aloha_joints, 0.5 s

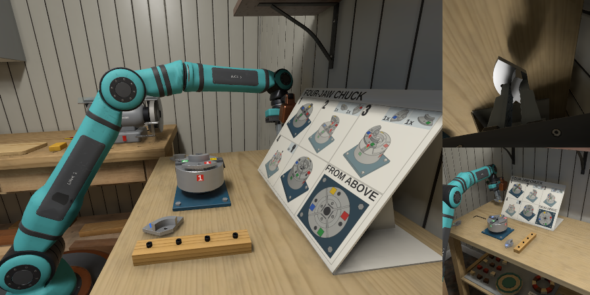R joints -20 29 65 -16 90 104, 901 232 921, 3 -29 -96, 99 11 -1, 12. Camera 646 -569 1134, 2 96 -28, 100 -3 -4
[-0.341, 0.511, 1.133, -0.285, 1.566, 1.812, 0.11]

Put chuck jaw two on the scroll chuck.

[-0.305, 0.297, 1.388, -0.207, 1.341, 1.094, 0.00]
